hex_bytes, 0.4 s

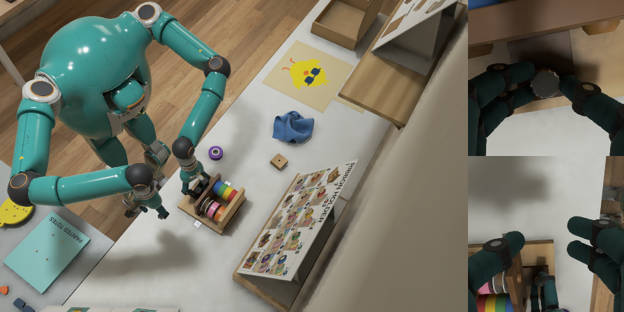R -229 1108 455, 0 100 0, -83 0 56, 36, tips 0 -27 146, 12 26 146, -12 26 146. L -107 1251 599, 14 98 -14, -73 1 -69, 19, tips 0 20 145, 12 -17 146, -12 -17 146. Base. Camera 1298, 2 86 51, 100 -2 0

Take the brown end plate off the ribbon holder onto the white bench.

800800800800800800B7580080080080080080080080080080280B7F08977F952CFEA80079A7DA8008567E68008507E9800800800
